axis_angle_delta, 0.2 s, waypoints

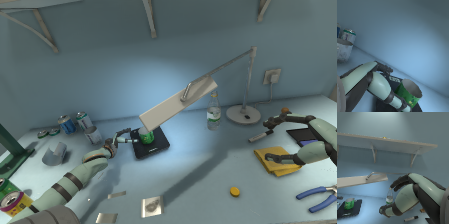R 428 96 335, -1 81 -59, 81 35 46, 51, tips 13 8 105, 18 71 105, 4 71 105. L 391 610 96, 93 -23 -29, -24 -97 2, 81, tips 13 10 103, 18 -88 105, 3 -89 105. Camera 162 66 567, 54 63 -56, 69 -71 -13

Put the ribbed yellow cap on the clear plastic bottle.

right position: 0.2 0.3 -1.2; rotation: -0.88 -0.33 0.34 2.9; gripper: 5.1; thumb: 0.0 -0.1 0.0; index: 0.0 0.1 0.0; middle: 0.0 0.0 0.0
left position: 1.3 -0.5 0.8; rotation: 0.68 -0.73 -0.01 0.7; thumb: 0.0 0.1 0.0; index: 0.0 -0.1 0.0; middle: 0.0 0.0 0.0
